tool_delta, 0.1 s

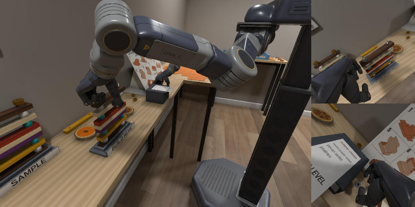R 44 387 985, 0 100 0, -100 0 9, 17, tips 17 25 106, 17 69 107, 6 43 74, -10 40 66, -22 39 59. L -127 209 401, 15 97 18, 87 -5 -49, 18, tips 17 -24 106, 17 -70 108, 6 -44 74, -10 -41 65, -21 -39 60. Base. Camera 412, 1 44 90, 100 -2 0

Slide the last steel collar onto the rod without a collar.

R499500521500500500501t500500500i500500500m500500500r500500500l501500500 L500500500500500500501t500500501i500500500m500500500r500500499l500500500 B500500500
